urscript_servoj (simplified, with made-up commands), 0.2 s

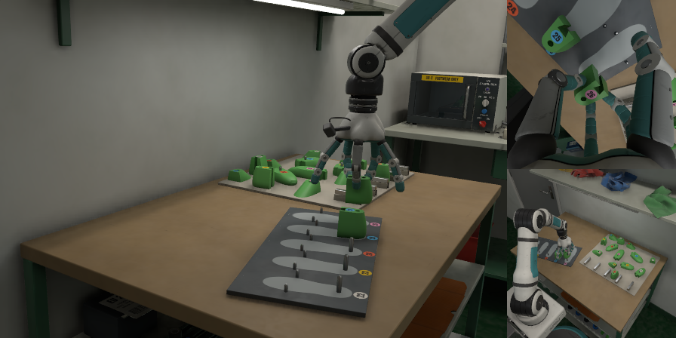R joints -29 35 102 0 44 103, 531 262 106, -1 -1 -100, 28 -96 1, 35, tips 0 -27 147, 89 -29 145, 16 21 147, -15 18 146, -89 -29 145. Torso joints 743. Base. Camera 135 1314 385, 52 -82 -23, -84 -54 3
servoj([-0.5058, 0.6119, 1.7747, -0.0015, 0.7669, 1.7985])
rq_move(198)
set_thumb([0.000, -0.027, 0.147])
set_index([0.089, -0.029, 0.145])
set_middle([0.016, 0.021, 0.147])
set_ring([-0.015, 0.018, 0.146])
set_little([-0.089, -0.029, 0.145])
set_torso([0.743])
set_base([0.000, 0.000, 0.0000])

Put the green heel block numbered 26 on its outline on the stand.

servoj([-0.5081, 0.6321, 1.7744, -0.0021, 0.7462, 1.8035])
rq_move(223)
set_thumb([0.000, -0.017, 0.143])
set_middle([0.015, 0.014, 0.144])
set_ring([-0.015, 0.011, 0.144])
set_base([0.000, 0.000, 0.0001])
